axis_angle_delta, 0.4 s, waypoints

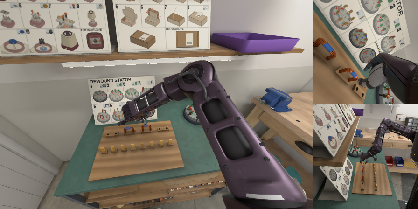R 541 0 967, 0 -34 -94, 100 0 0, 13, tips 13 21 105, 12 58 105, 5 36 62, -8 34 55, -18 33 50. Base. Head -7 39. Camera 136 -12 1418, 77 -10 -63, -13 -99 0

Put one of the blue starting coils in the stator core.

position: 0.5 0.0 -4.2; rotation: 0.02 0.09 -1.00 1.1; gripper: 1.3; thumb: 0.0 0.0 0.0; index: 0.0 0.0 0.0; middle: 0.0 0.0 0.0; ring: 0.0 0.0 0.0; little: 0.0 0.0 0.0
base: 0.0 0.0 0.0
head: 0.2 0.1
